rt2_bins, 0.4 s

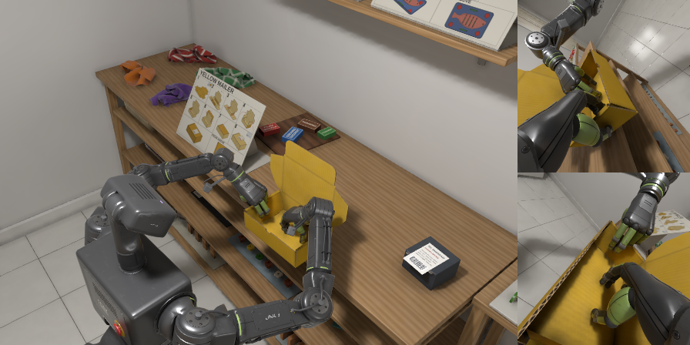R 566 -34 859, 15 1 -99, 1 100 2, 49, tips 15 15 124, 23 80 126, 7 79 125, -10 40 66, -22 39 60. L 538 116 881, 34 -4 -94, -3 100 -5, 17, tips 17 -36 123, 24 -68 125, 6 -67 124, -10 -42 59, -21 -41 54. Base. Camera -303 -823 2022, 53 59 -61, 74 -67 0

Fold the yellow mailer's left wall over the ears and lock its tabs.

0 128 127 128 128 128 128 117 128 128 128 128 128 128 128 128 128 128 128 128 128 128 128 128 127 125 172 129 127 249 129 124 125 128 129 128 128 128 128 128 128 127 128 128 127 128 128 128
